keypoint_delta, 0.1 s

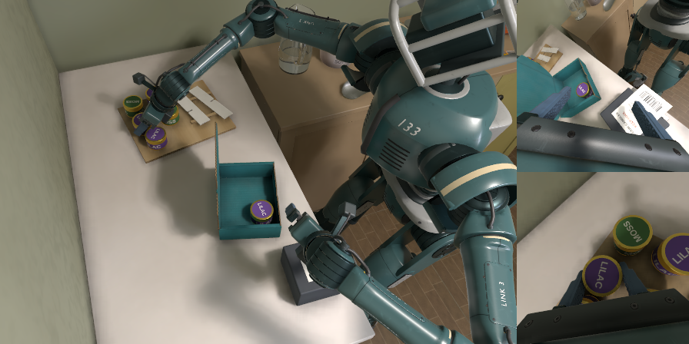R -301 929 854, -56 82 12, 23 2 97, 58. L 141 787 438, 0 70 71, 72 49 -48, 110. Base. Camera 961, 3 80 59, 100 -4 0

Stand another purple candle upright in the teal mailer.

R500491500503500512497500488
